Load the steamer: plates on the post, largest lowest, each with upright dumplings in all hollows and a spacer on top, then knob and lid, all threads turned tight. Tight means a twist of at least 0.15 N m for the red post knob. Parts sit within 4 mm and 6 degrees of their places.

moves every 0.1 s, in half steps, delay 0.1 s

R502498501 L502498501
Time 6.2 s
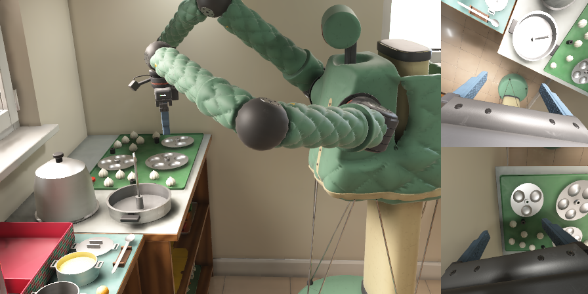C522 R435659809500600500513500401110e494549711 L451635627500600500487500599110e520598523

B499504503
B495514511
B489526521
L508496490 B484538531
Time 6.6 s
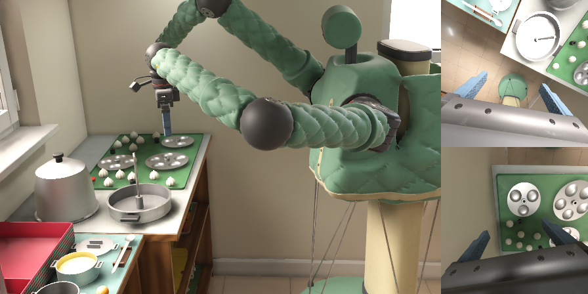C522 R433660800501600499516499401110e496549701 L454636618501600499484501599110e528598514

B481546538
B479551541
B478552542
B480547539
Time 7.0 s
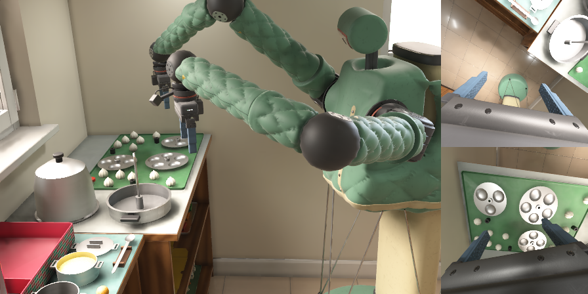C522 R434658756500600501527501404110e506549668 L476635578500600500473500596110e559598487

B484539533
B489529525
B494517514
hold
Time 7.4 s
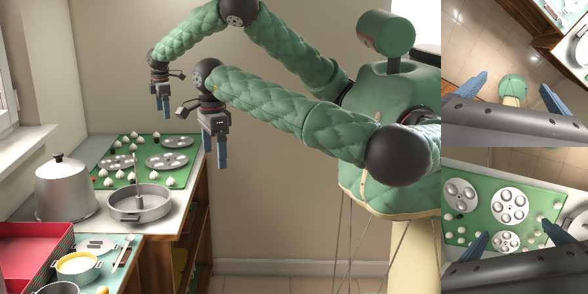C522 R435658732500600501534501406110e512550649 L490635557500600500466500594110e579598472

R500502506
hold
hold
hold
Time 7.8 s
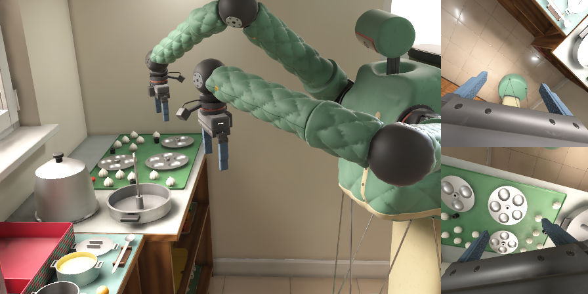C522 R435659732500600500534500406110e513549648 L489635558500600500466500594110e580598471

hold
hold
hold
hold
